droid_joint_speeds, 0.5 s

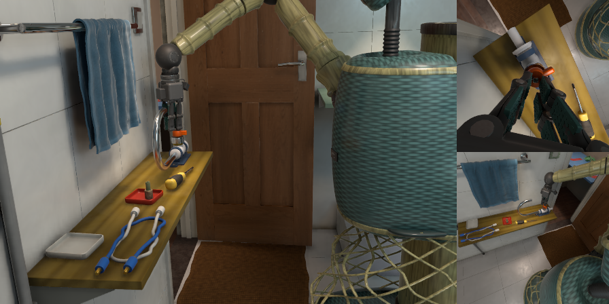R joints 153 31 20 109 -43 -60 -2, 686 -284 132, 1 0 -100, -54 84 0, 16. Torso joints 406. Base. Camera 573 1246 457, -5 -96 -27, -100 6 -4

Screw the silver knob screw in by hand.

[-0.16, 0.33, 0.40, 0.07, -0.37, -0.28, -1.84, 0.86, -0.001, 0.000, 0.000, 0.000]
